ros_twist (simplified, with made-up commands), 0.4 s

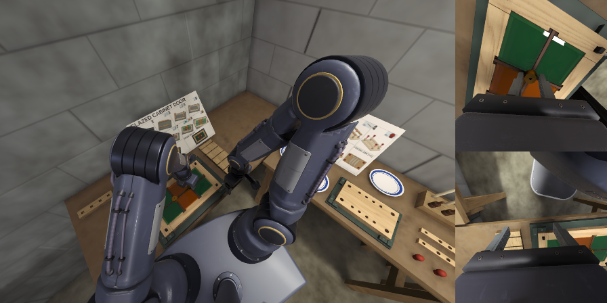R 263 -200 134, 1 0 -100, -29 96 0, 91. L 401 -8 39, 1 0 -100, -79 -61 -1, 32. Base. Camera 37 -35 768, 52 -27 -81, -46 -89 0

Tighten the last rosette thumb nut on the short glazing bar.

right_twist: {linear: {x: 0.000, y: 0.000, z: 0.000}, angular: {x: 0.00, y: 0.00, z: 0.00}}
right_gripper: {position: 0.091}
left_twist: {linear: {x: 0.001, y: -0.001, z: -0.001}, angular: {x: 0.00, y: 0.01, z: 0.36}}
left_gripper: {position: 0.016}
cmd_vel: {linear: {x: 0.000, y: 0.000}, angular: {z: 0.000}}
